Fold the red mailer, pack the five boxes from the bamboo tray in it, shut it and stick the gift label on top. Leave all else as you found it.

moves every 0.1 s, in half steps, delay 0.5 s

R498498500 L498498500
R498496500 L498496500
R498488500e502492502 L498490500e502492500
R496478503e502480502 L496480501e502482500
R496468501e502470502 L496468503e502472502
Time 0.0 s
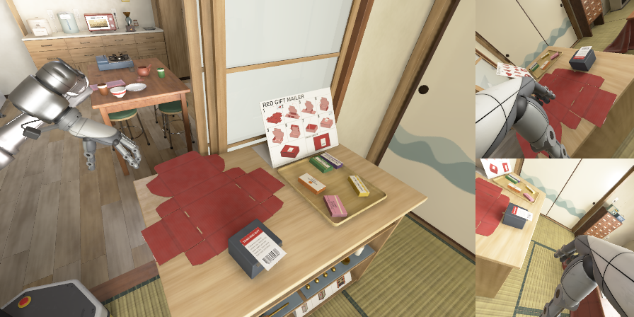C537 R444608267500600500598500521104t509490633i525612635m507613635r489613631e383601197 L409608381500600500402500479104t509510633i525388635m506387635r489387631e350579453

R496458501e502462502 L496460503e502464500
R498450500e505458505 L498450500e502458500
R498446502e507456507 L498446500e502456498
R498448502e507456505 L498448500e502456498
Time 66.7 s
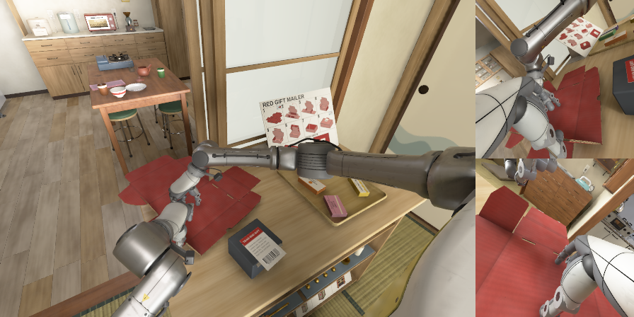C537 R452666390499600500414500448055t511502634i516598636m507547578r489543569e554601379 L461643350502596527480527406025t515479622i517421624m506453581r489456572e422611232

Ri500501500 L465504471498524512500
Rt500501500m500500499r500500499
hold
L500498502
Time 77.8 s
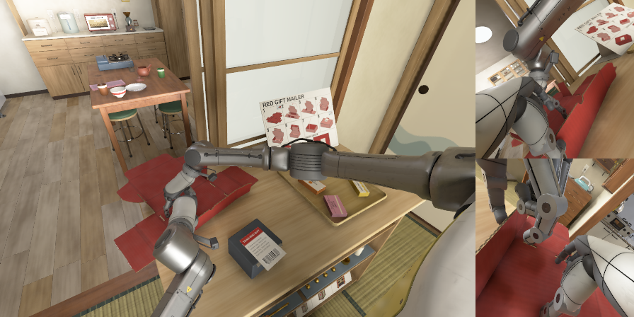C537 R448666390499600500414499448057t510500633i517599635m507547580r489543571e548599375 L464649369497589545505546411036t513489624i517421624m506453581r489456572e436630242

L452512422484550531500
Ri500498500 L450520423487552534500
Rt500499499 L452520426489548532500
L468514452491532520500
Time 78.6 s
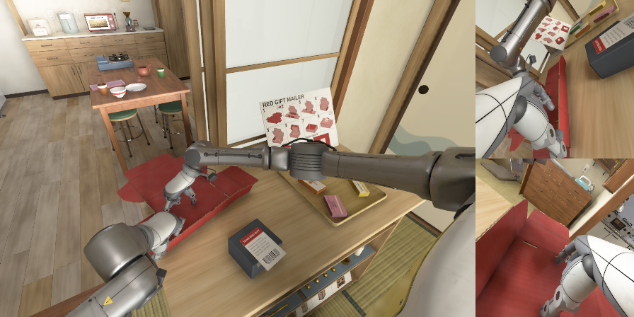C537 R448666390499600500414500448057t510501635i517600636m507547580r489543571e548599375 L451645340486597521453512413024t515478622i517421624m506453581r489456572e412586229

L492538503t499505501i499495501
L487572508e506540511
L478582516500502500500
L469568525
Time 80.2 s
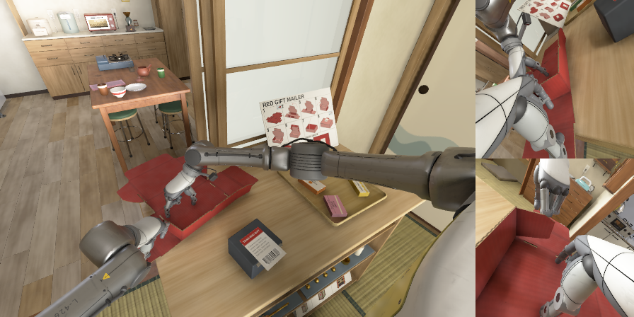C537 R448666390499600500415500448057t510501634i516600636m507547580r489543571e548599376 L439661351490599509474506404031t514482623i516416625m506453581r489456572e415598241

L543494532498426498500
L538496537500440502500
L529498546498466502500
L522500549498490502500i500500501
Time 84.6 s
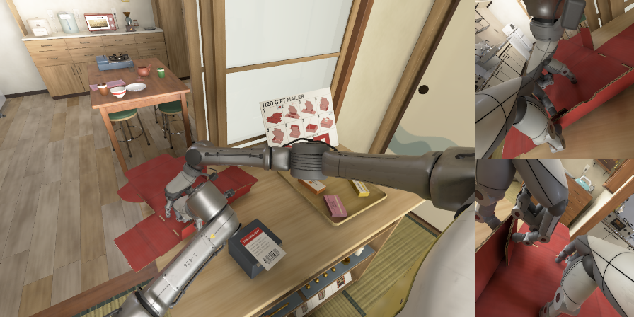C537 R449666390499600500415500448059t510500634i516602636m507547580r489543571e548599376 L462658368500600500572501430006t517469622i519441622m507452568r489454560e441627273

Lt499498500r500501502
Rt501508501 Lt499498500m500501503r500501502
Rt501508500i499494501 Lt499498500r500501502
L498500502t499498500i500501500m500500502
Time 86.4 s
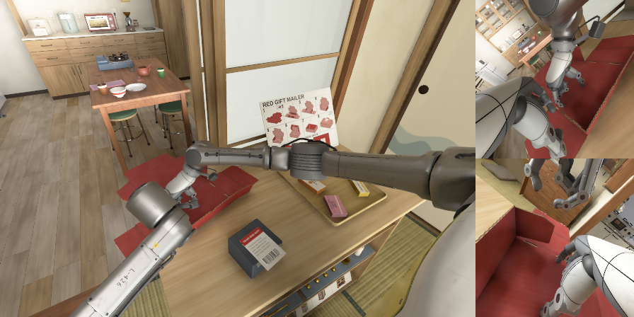C537 R448666390499600500415500448058t510500634i516601635m507547580r489543571e548599376 L445643359499600505529506405022t515478622i517426624m507453576r489456569e423612254

L429550487511552494500
Ri499492501 L430554491513554494500e509534533
L436554490513556492500e520570552
Rt501509501 L460538492509538493500
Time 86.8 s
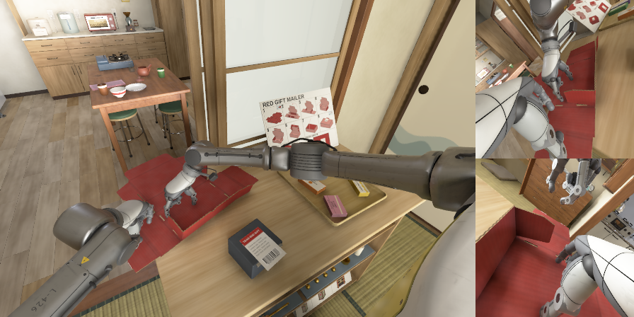C537 R448666390499600500415500448058t510501634i516601635m507547580r489543571e548599376 L429648351503599513476513404026t515480622i517422624m507453580r489456571e412590235

L486516498504516497500
hold
hold
hold
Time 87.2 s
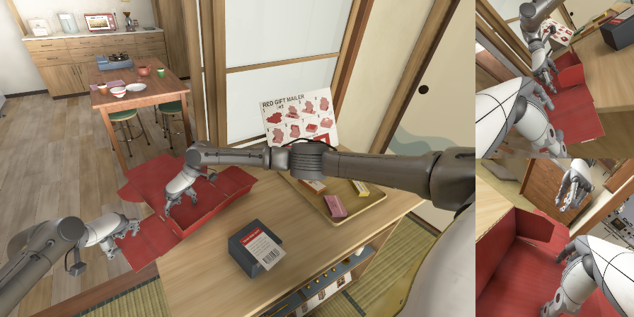C537 R448666390500600500415500448057t510501634i516601635m507547580r489543571e548599376 L416657349511598518446521418024t515478622i517422624m507453580r489456571e411588238

hold
L498526498511500490500
L496550499523500480500
Rt501508501i500492502 L502562502527500476500
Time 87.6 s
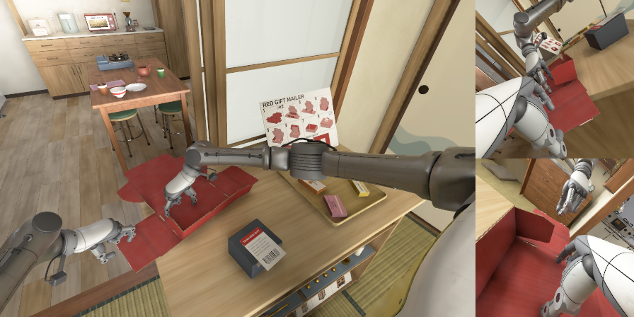C537 R448666390500600500415500448057t511501634i516601635m507547580r489543571e548599376 L413660348516597519437525426024t515478622i517422624m507453580r489456571e413595243

L510552511523500478500
L522532523516500485500
Rt501507501i500493501 L531510532511500490500
L524482525507500495500
Rt501506501 L514458514505500495500e493488495
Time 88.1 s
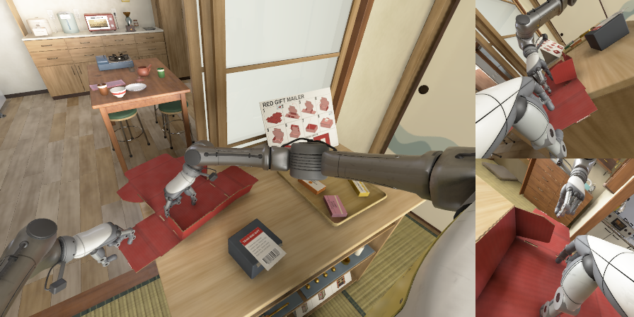C537 R448666390500600501415500448057t511502634i516601635m507547580r489543571e548599376 L413664348522594526439534429024t515478622i517422624m507453580r489456571e416601243

L510444511505500495500e488480490
Rt501505500i500493500 L517442518507500493500e491484493
L524438525
Ri500494500 L529432532t500499500
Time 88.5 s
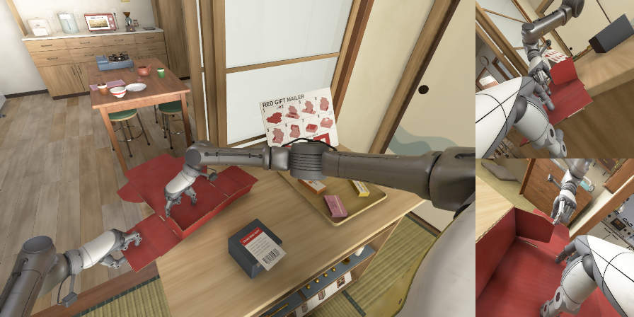C537 R448666390500600500415500448055t511502634i516601636m507547580r489543571e548599376 L418671353533586539444551435024t515478622i517422624m507453580r489456571e422612247

L534432537
Rt501505501 L538436539t500498500
L543442544t501497500
L546448548e490476526
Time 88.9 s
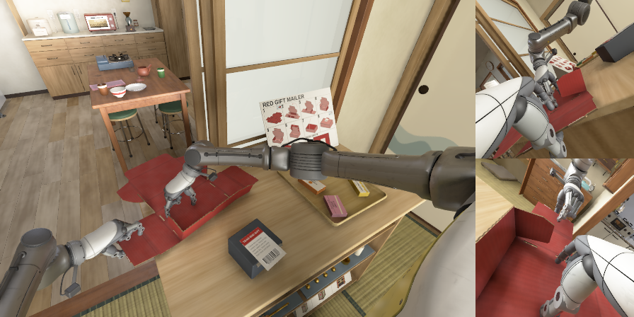C537 R448666390500600500415500448056t511502634i516600636m507547580r489543571e548599376 L420661355535584542446555436025t515478622i517422624m507453580r489456571e420608245

L550456551e493480533
L543466546e497486533
L496484513495504505500t501497499e495482519
Rt501504500i500494501 L444500476490508512500e489472506
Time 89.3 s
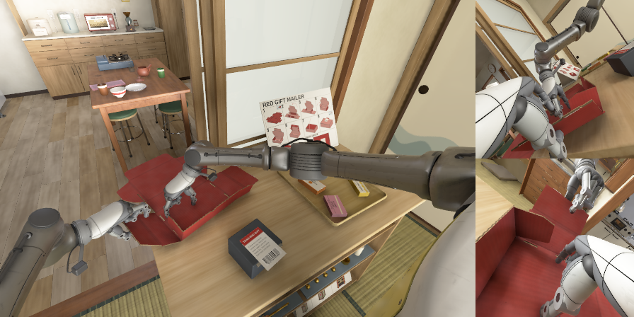C537 R448666390500600500415500448056t511502634i516601635m507547580r489543571e548599376 L427647362536583542446556437025t515479622i517422624m507453580r489456571e417604246

L412500465482508517500
L413490477479506519500
L444486492473504522500t500500499
R510528500i499495502 L480490501471500525500t500501500
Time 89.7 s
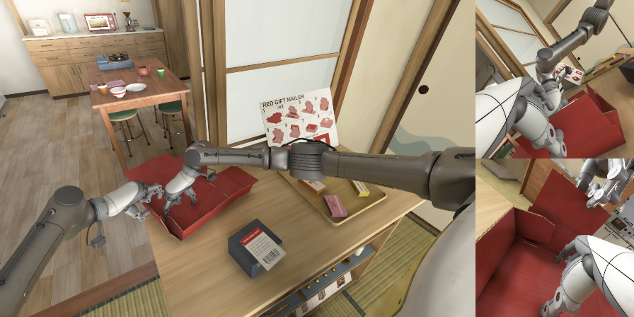C537 R448666390500600500415500448056t511502634i516601635m507547580r489543571e548599375 L436638372536583542446556437024t515478623i517422624m507453580r489456571e416599252

R510504500 L505494503472496527500
R508482501t500503501 L513496504474496526500
R504478499t500499500 L510496502483498519500t500501501
Rt500497500i501500500 L510494498
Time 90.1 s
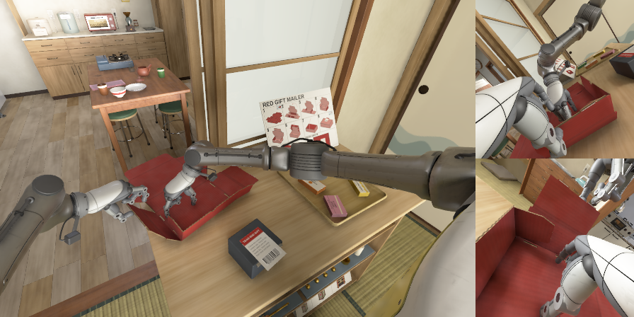C537 R448666390500600500415500448056t511501634i516601635m507547580r489543571e548599376 L422637367529590532438543435022t515476622i517422624m507453580r489456571e413592254

Rt500496500i501504499
R506496497t500497500
Ri500503499
Ri500502499
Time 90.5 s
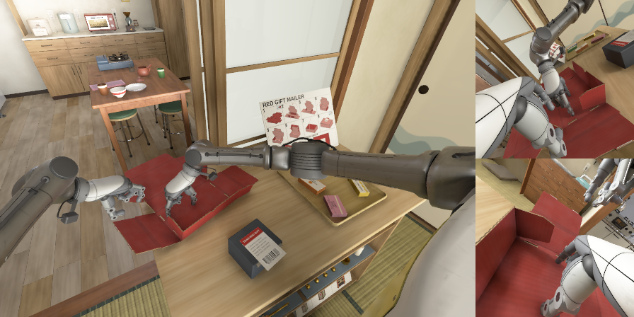C537 R449664391502600501414502448051t511505634i515597637m507547580r489543571e549598377 L420636367511599511433516427023t515476622i517422624m507453580r489456571e411581259

hold
hold
R506498497 L508496497
R506500499
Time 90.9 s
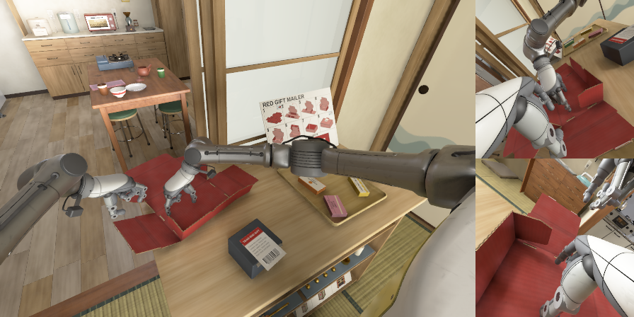C537 R449663390503600502414503449056t510501634i516600636m507547580r489543571e550598378 L420636366509599510433514427024t515477622i517422624m507453580r489456571e410581259

hold
hold
hold
Lt500501501i500498502m500500502
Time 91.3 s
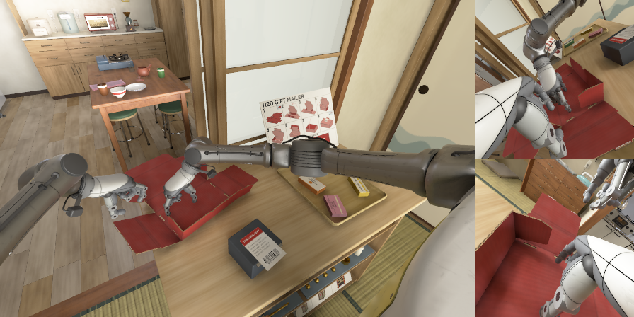C537 R449663390503600502414503449057t510501634i516601635m507547580r489543571e550598378 L420636366509599510433514427024t515477622i517422624m507453580r489456571e410581259

Lt498507507i501490509m499499515
Lt496518512i502478512m498487537
Lt495526510i507475509m499454550
Lt496525503i506479502m501439539
Li506489500m502449518
Li503494499m502474502
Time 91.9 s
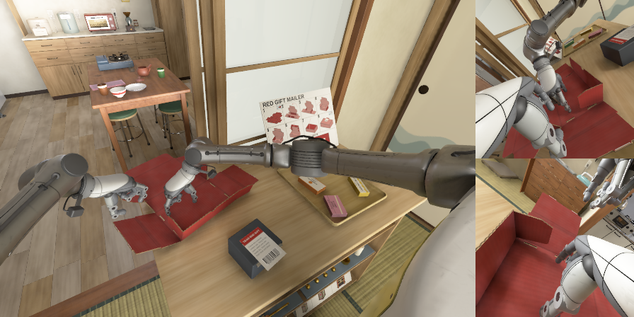C537 R449663391503600502414503449057t510501634i516601635m507547580r489543571e550598378 L421636366509599510433514427025t515478623i517420625m507453581r489456571e410581259

Lt499503500m501491500
Lt500502500i501499500
Lm500498500
R513480508500496502500t500501499i500496500e502484510 Lt501493501i500506501m500505500
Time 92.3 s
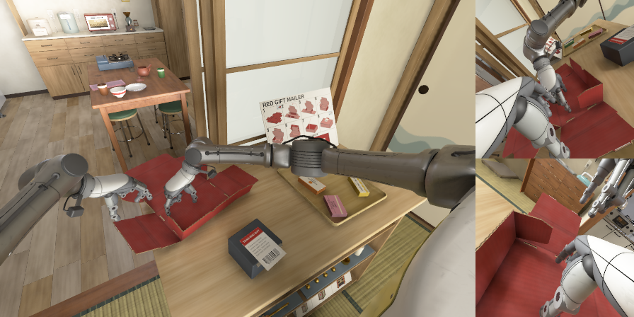C537 R449663391503600502414503449057t510501634i516601635m507547580r489543571e550598378 L421636366509599510433514427082t510502635i522394636m505415633r489456571e410581259

R532448525498490502500t501505500i500492499 Li500509501m500509500
R551426541497486505500t502508498i500490496 Li500510500m500510500
R564426545497488505500t502510495i500489492 Lt501496500i500503500m500505500
R575440543498496502500t503511492i500495495 Lt501497500i500502500m500503500
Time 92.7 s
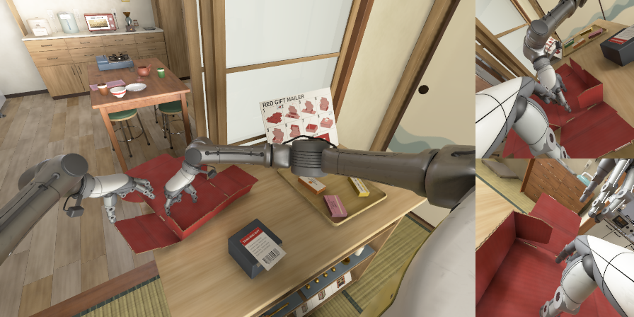C537 R449663391503600502414503449057t510501634i516601635m507547580r489543571e550598378 L421636366509599510433514427104t509510633i525388635m507388635r489456571e410581259

R587454539498506500500t502506494i500496495
R597468536498512500500t501504495i500497496 L519500515t500493501i500505500m500505500r500500498
R600476533498516500500t500502499i500499500e600500533 L545504544498500502500t500499500i500501500m500501500r500501500e510504551
R602480533498516500500t500505500i500495500m500500499r500500499 L569508568495500505500t500495500i500501500m500502500r500500499
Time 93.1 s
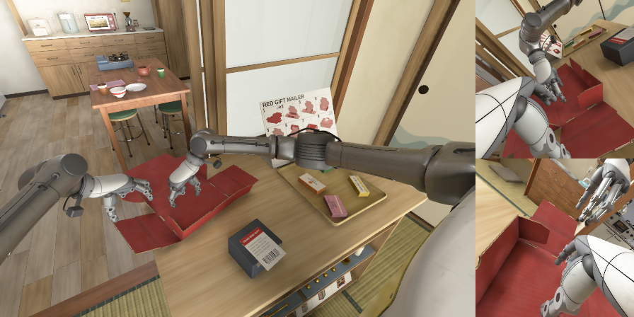C537 R454655395501600501417502444049t511505634i516593634m507547580r489543571e555594383 L421636366509599510433514427091t510503634i525396636m507396635r489456571e410581259

R602480533500516500500t500500499i500499499m500500501r500500501 L576508575495500505500t500502499i500498500m500498500r500500501
R604484529502512502500t499501501i500498499m500499500r500500501 L576508575497500505500
R605490522505504505500t500504500i501495498m500500498r500500498 L574506572497500507500
R607502512509494509500t500500499i500501500m499500500r500500499 L574506572497500507500
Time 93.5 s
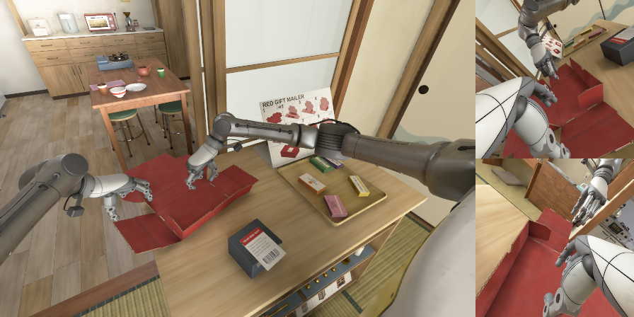C537 R470646403499600501416500446034t514516626i516585626m507547580r489543571e574593392 L422636367509599510433514427084t510499634i525399636m507399635r489456571e411581259

R608512504516486514500t500503499i500497499m500500499r500500499 L576508573497498505500e542502589
R607522500521478517500t500497498i499504499m500500502r500500501 L576510573497498505500
R607526496523474519500t500501499i500499499m501500500 L574508572497500507500
R584520493519478515500t500498499i500503500m500500501r500500501e585500477 L567520567497500505500
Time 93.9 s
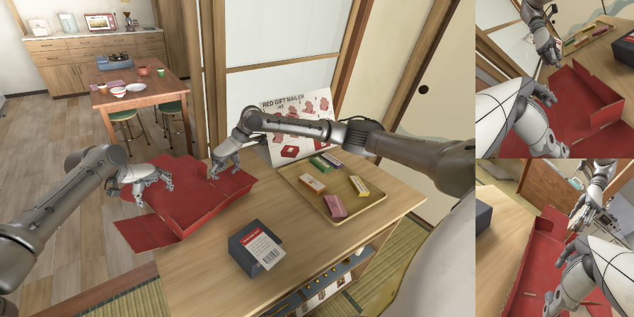C537 R491642410498600502411499455031t514518625i516583626m507547580r489543572e596593397 L436638382507600507433510427082t511498634i525399636m507399635r489456571e415582275

R544512495511488506500 L557540556499500504500
L538560539
L517576520500500502500
L505584503
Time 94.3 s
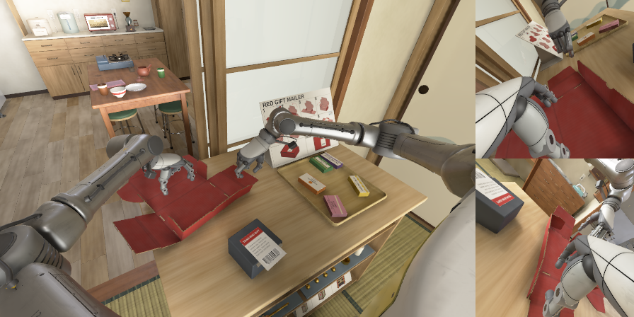C537 R515645412486598514416496445029t514519624i516582625m507547580r489543571e627596393 L452641399503600502433504426084t511499634i525399636m507399635r489456571e426583296

R499496496 L501586496
R501496496 L501570494e528534508
L503546493e519518507
L503524493
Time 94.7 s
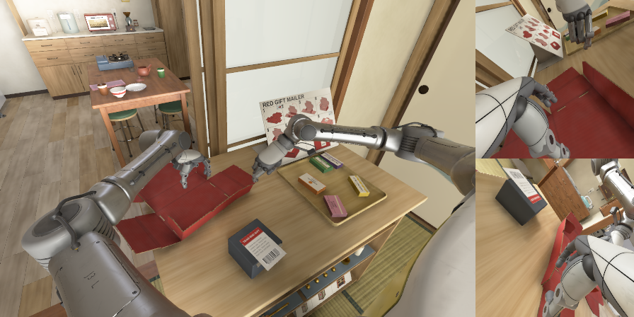C537 R523647412480596520421496439031t514518624i516583625m507547580r489543571e633595391 L462648409501600501432501426084t511499634i525399636m507399635r489456571e434586305

L504524489
L502528490
L502528490m500498501
Lt500499501
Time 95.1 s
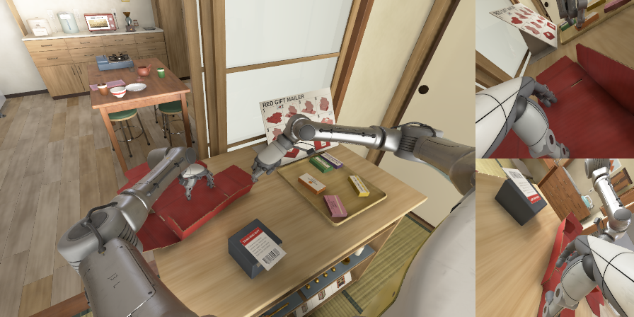C537 R523647412480596520421496439031t514518624i516584625m507547580r489543571e633595391 L463665410501600500432501426084t511499634i525399636m507399635r489456571e440595308

Li501500499
hold
Lm501497501
Lt500498500
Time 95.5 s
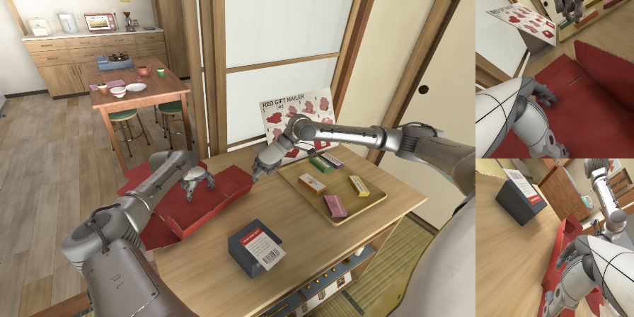C537 R523647412480596520421496439031t514518624i516584625m507547580r489543571e633595391 L463666410500600502432501427084t510500633i525399636m507400635r489456571e441595308

R494498501 Lm501496502
Lt500497500m501495502
Li500500501
R498500498
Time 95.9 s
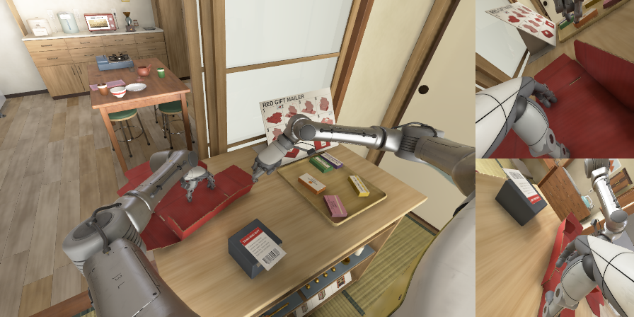C537 R523647412480596520421496439031t514518624i516584625m507547580r489543571e632595391 L464666410499600502432501427084t510500634i526399635m506401634r489456571e441595308

hold
Lm501495502
R498522500 Lt500497501i499501500
R498556500
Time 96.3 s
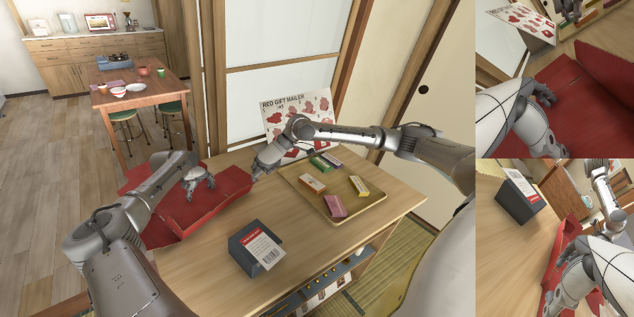C537 R522647412480596520421496439031t514518624i516584625m507547580r489543571e632595391 L464666410499600502432501426084t510500634i526398635m507400635r489456571e441595308

R497576505 Lm501494502
R492576511500498500500
R478552526
R461524538500496500500
R450502544500498498500 Lm501493502
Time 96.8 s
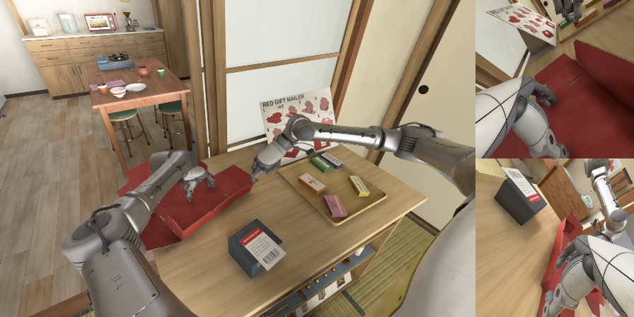C537 R522648412480596520421496439031t514518624i516584625m507547580r489543571e632596391 L463666410500600502432501426084t510500634i526398636m507400635r489456571e441595308

R442496541498504498500
R445494527493520497500 L502530490
R452490505487540496500
R461488486483558493500
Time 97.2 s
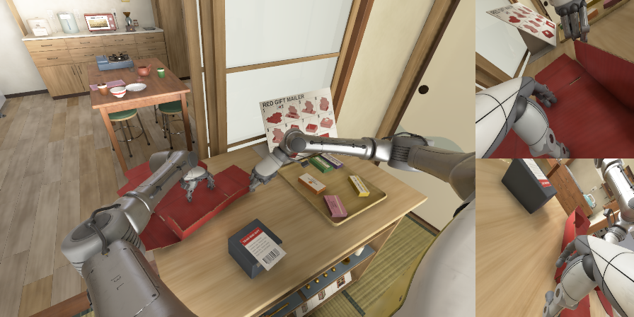C537 R520662415480596519422496438031t514518624i516584625m507547580r489543571e627603389 L463666410500600502432501426083t510499634i525399636m507400635r489456571e441595308

R470486474479568493500 Lm501492501
R475486469479572493500
R478488465481574495500i499501499
R478490463485576494500 Lm501492501
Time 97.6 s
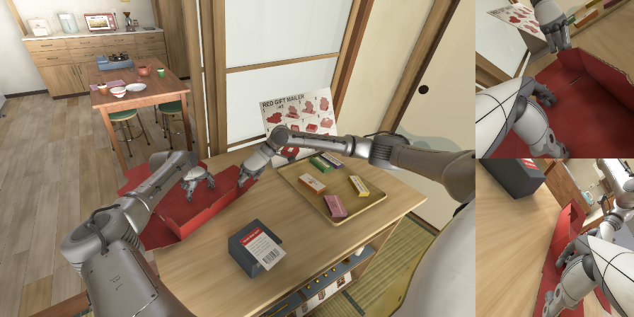C537 R509662422483597516417495444031t514518624i517583625m506547580r489543571e613603392 L463666410500600502432502426083t510499634i525399636m507400636r489456571e441595308

R480492461489576496500
R478492461493576497500 Lt500498500m501492501
R476494459495578497500
R472498460497570496500 Lm501491501
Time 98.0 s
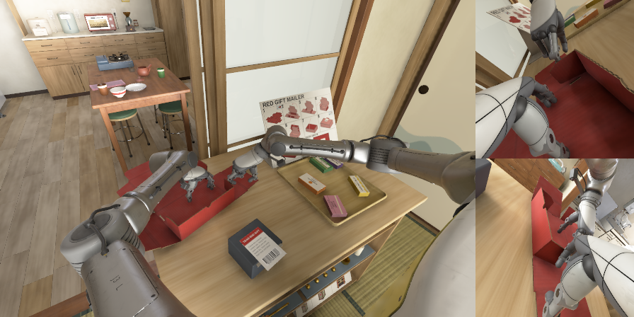C537 R504660418493599508402495483031t514518624i517583625m506547580r489543571e613606390 L463666410500600502432501426083t510499634i525399636m507400635r489456571e441595308

R466500465500558498500i500501501
R459500472502536500500
R454500477502512498500 Lm500492501
R463500485
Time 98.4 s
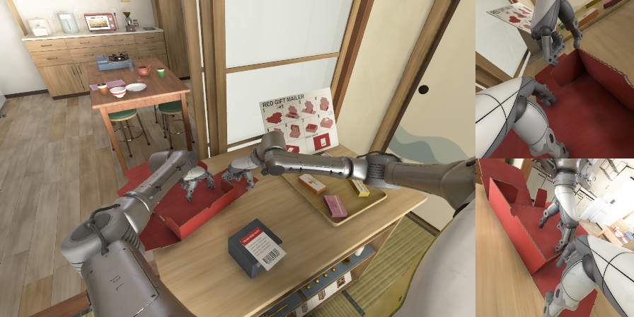C537 R500658410499600501407498536031t514518624i516584624m506547580r489543571e610618383 L463666410500600502432501426083t511499634i525399636m507399635r489456571e441595308

R481502495i500499500 Lt500499500
R496502499
Rt500501499
hold
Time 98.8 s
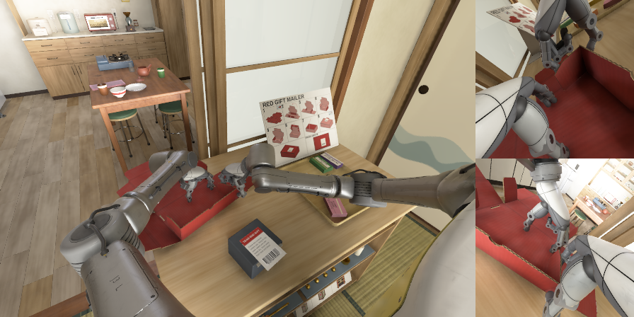C537 R492658403499600500430500571032t514518624i516585625m506547580r489543571e595628374 L463666410500600502432501426083t511498634i525399636m507399635r489456571e441595308

hold
Lm501491501
R502504502
Rt500501500
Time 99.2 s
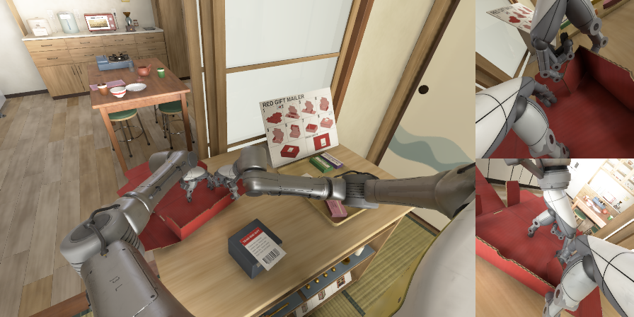C537 R488657401500600500429500570032t514517624i516584625m506547580r489543571e592627374 L463666410500600502432501426083t511499634i525399636m507399635r489456571e441595308

Ri501499499
Lt500500501
Rm501501501
Rt500503500i500497499m500500501
R500502498t500507500i500492499m500500499r500500498
R499502496t500512499i501488498m500500497r500500497 Lt500501500
R499502494t501512498i502489498r500500497 Lm500496501
R499502492t501512496i502491497m500500497r500500497 Lt500496500i500502500m500502500r500500499
R499500492t500510497i501494498m500500497r500500497 Lt500491500i500504500m500505500r500500497
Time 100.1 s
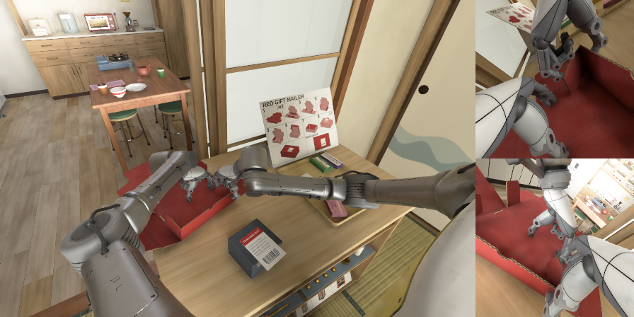C537 R489658401500600500429500570032t514518623i517584624m507547579r489543571e592627374 L463666410499600502432501426083t511498634i525399636m507399635r489456571e441595308

R499500492t500512497i501492498m500500497r500500497 Lt500490500i500504500
R497498492t500510498m500500497r500500497 Lt500491501m500503501r500500497
R497498490t500509498i501493499m500500497r500501497 Lt500493501i500502501m500501501r500500497
R497498490t500508499i501494500m500500497r500501497 Lt500494501i500501501r500500497
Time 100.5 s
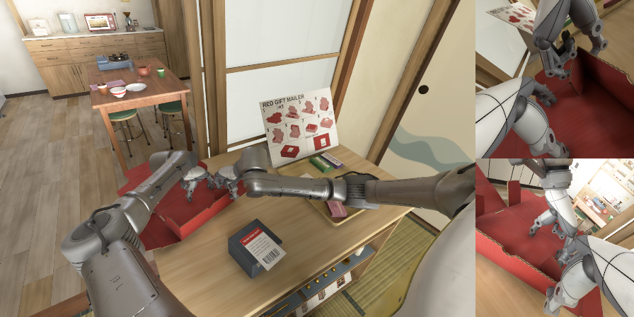C537 R489658400500600500429500570018t516526622i518573622m507547577r489543568e592628374 L463666410499600502432501426083t510499634i525399636m507399635r489456571e441595308

R499500492t499508499i500494500m500500497r500501497 Lt500496501m500500501r500499498
R499502492t499508499i500495500m500500497r500501498 Li501500500r500499500
R499502492t499508498i501494499m500501498 Lt500497500r500500501
R497502490t499508498i501494498m500501498r500502499 Lt500496500r500500502
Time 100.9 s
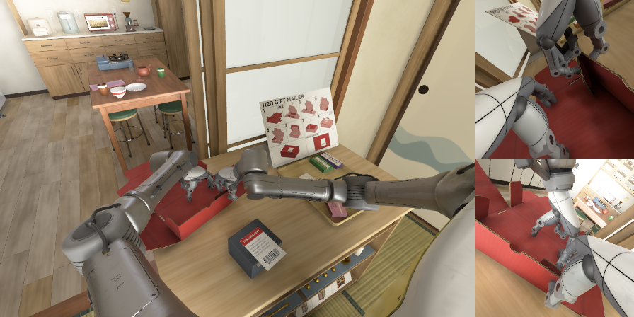C537 R489658399500600500429500570006t517535620i519566621m507547573r489543565e593629373 L464666410500600502432501426084t510500634i525400635m507400634r489456568e441595308

R497502490t499508498m500501499 Lt500494500i501502500m500501500r500500501
R496502488t499507498i501495498 Lt500495501i501501500
R494502489t499506498i501496499 Lt500496501m500500501
R494502489500498500500t498504499i500497500 Li501500500
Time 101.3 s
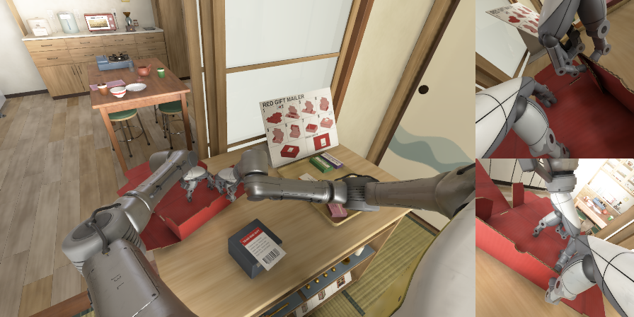C537 R489658397500600500429500570000t518540620i519561622m507547569r489545561e592629373 L464666410500600502432501427083t510500634i525400636m506400635r489456566e441595308

Rt498503499i500498500 Lt500497500r500500501
Rt498502500 Lm500499501
Rt498501500i500499500m500500501r500499501 Lt500498500r500501502
Rt498500500m500500503r500499502
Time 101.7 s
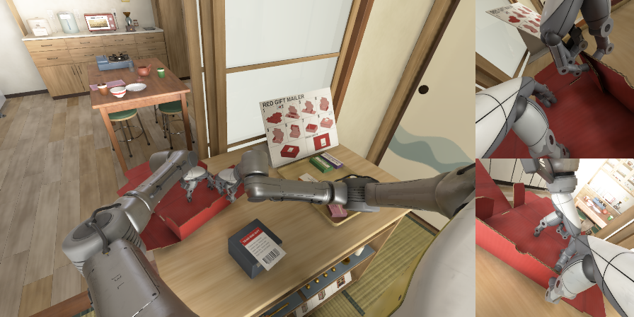C537 R489658396500600500429500570000t518540621i519561622m507548568r489547560e592629372 L464666410500600502432501427084t510500634i525400635m506400634r489456567e441595308

Rt499500500i500501500m500499504r500498504
R498494500t499500500r500499502 Lr500500501
R497468505i500499500m500500499r500500499
R500442510500498500500i500499500r500501497
